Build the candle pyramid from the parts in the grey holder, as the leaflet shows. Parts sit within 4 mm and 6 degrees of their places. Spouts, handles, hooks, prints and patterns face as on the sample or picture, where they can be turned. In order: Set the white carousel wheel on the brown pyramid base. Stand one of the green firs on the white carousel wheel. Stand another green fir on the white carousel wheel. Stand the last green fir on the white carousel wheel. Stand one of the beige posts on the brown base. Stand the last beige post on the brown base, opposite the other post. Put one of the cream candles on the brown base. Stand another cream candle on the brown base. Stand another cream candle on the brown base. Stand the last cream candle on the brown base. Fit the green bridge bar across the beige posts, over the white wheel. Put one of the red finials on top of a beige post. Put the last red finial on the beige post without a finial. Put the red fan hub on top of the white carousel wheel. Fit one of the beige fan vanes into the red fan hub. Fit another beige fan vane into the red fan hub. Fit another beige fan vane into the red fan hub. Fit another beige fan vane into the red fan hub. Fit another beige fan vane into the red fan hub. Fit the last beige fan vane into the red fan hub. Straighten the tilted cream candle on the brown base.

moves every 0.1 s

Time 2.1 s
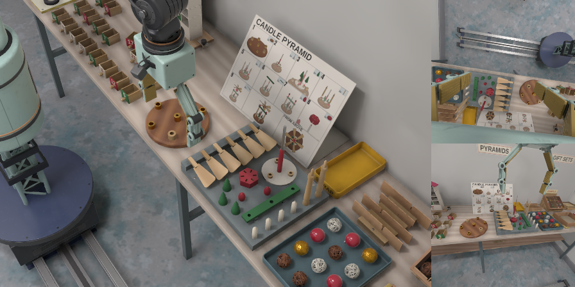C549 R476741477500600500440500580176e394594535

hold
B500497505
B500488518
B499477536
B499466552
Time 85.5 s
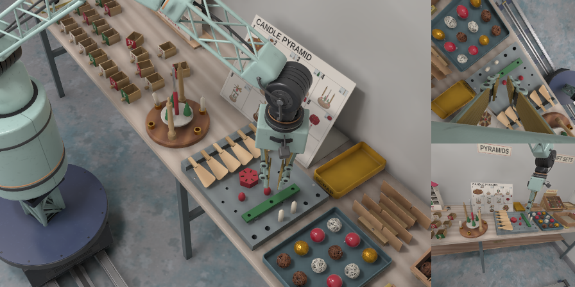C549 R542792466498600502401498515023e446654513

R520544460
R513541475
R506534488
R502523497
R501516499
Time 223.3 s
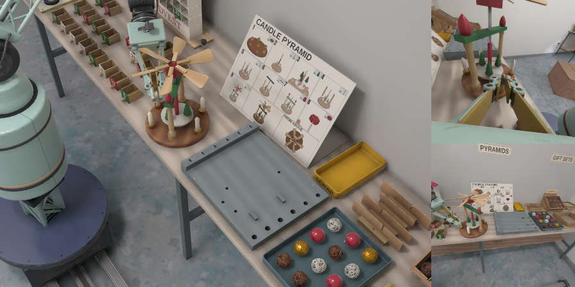C549 R454809572517549414402500481012e431650638

R500503499
R500501499
hold
hold
R500500500500500500514
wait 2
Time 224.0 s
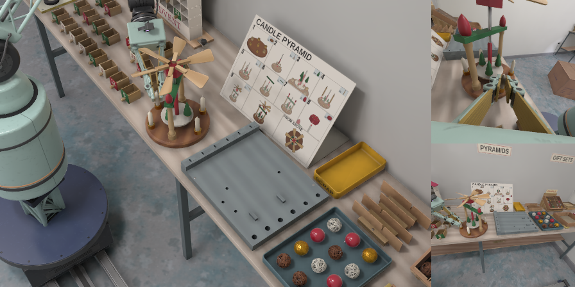C549 R454809572517549414402500480012e430650637

hold
hold
hold
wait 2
R499494508
R497488517501500500500
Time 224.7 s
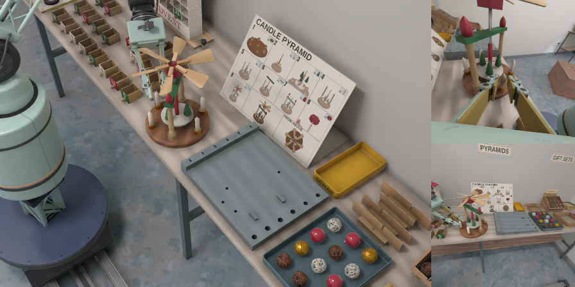C549 R454807574517549415402500480026e429649637

R495482523503500500500
R495480523506500501500
R494476523510500501500
R493473521513500502500
R492469518513500502500
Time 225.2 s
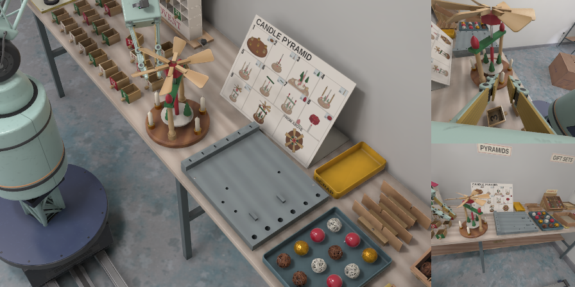C549 R450795586517562423402501480026e412632630

R492467516513500502500
R491466515513500501500
R491465515513500501500
R491465515512499502500
R492469513510500502500
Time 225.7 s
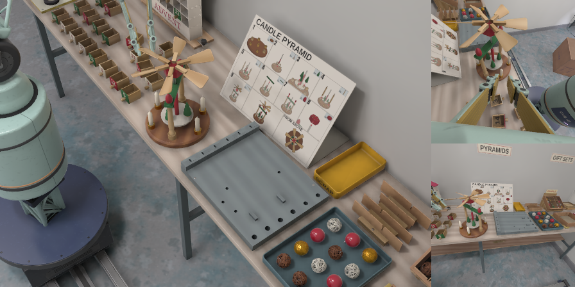C549 R445777594516577439402504479026e386612608

R493476510508500501500
R497487506
hold
R502501501500501501500
hold
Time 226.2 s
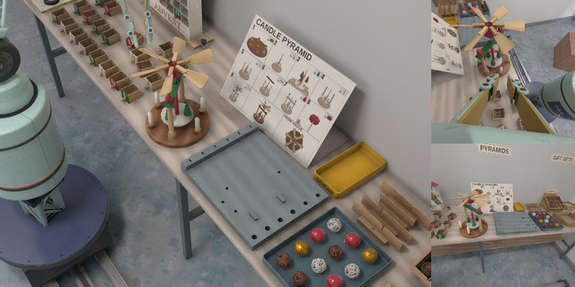C549 R444772596515581443402504479026e378608601

R500500500
hold
R500500500500500500540
R500500500500500500540
R500500500500500500540
R500500500500500500540
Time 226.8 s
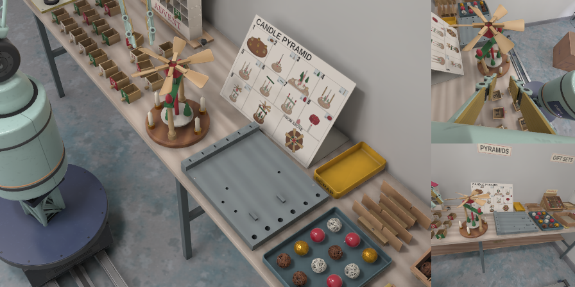C549 R444772596515581443402504480046e378608601

R500500500500500500540
R500500500500500500539
hold
hold
hold
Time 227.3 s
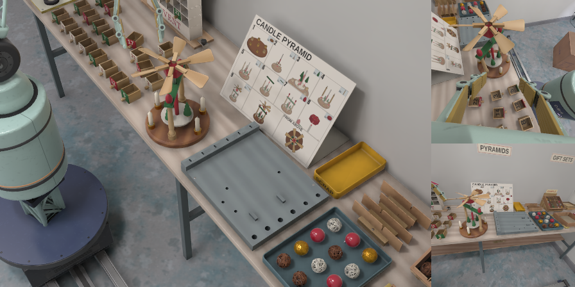C549 R444772596515581443402504480100e378608601

hold
hold
hold
hold
hold
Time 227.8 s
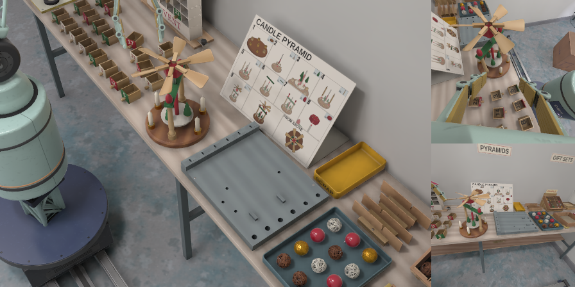C549 R444772596515581443402504480100e378608601

hold
hold
hold
hold
hold
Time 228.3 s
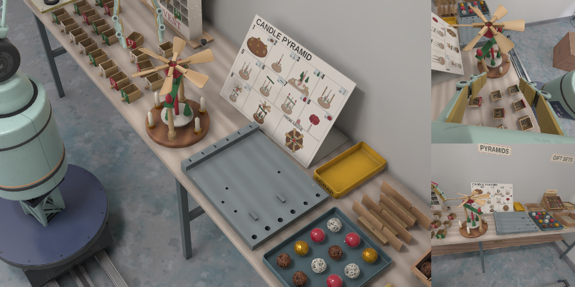C549 R444772596515581443402504480100e378608601

done
